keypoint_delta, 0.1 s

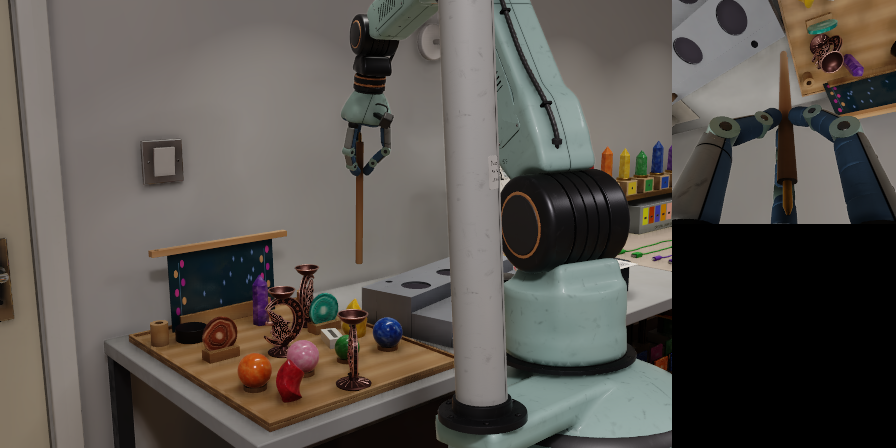R 46 151 1430, -10 98 18, -98 -13 14, 10, tips 0 -11 146, 12 7 146, -12 7 147. Base. Camera 469, 0 18 98, 100 2 0

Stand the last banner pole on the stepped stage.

R532519512496499499516502500t500506498i492496496m508495496 B500500500
